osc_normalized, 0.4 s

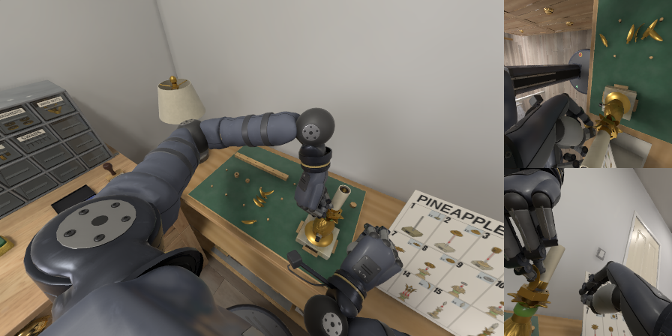R 440 -46 203, 89 -2 -45, 43 -25 87, 0, tips 15 43 124, 24 50 125, 6 51 125, -10 42 61, -22 40 55. L 428 62 217, 37 -63 -69, 73 -26 63, 0, tips 14 -39 125, 16 -55 126, 7 -43 71, -10 -40 64, -21 -40 58. Base. Camera 113 51 612, 55 44 -71, 63 -78 0

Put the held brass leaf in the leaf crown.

[0.000, 0.000, 0.000, 0.000, 0.000, 0.000, 0.99, 0.000, 0.000, 0.000, 0.000, 0.000, 0.000, 0.000, 0.000, 0.000, 0.000, 0.000, 0.000, 0.000, 0.000, 0.000, -0.011, 0.004, -0.014, 0.000, 0.000, 0.000, 1.00, -0.009, 0.042, 0.009, -0.008, -0.042, 0.010, 0.000, 0.000, 0.000, 0.000, 0.000, 0.000, 0.000, 0.000, 0.000, 0.000, 0.000, 0.000]
